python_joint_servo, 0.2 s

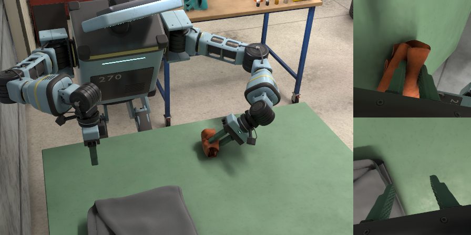R joints 133 33 -89 83 95 -95 -36, 598 -194 164, 9 -1 -100, -99 6 -9, 61. L joints 112 57 -92 82 140 -75 -1, 525 251 47, -19 -77 -61, -16 -59 79, 21. Torso joints 350. Base. Camera 1702 -267 1091, -77 24 -59, 30 95 0
right.servo_j([2.318, 0.576, -1.555, 1.446, 1.650, -1.665, -0.633])
right.gripper.move(0.061)
left.servo_j([1.956, 0.990, -1.598, 1.428, 2.438, -1.308, -0.024])
left.gripper.move(0.021)
torso.move(0.350)
base.move(0.000, 0.000, 0.000)

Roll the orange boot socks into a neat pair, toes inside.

left.servo_j([1.977, 0.993, -1.607, 1.449, 2.398, -1.299, 0.005])
left.gripper.move(0.024)
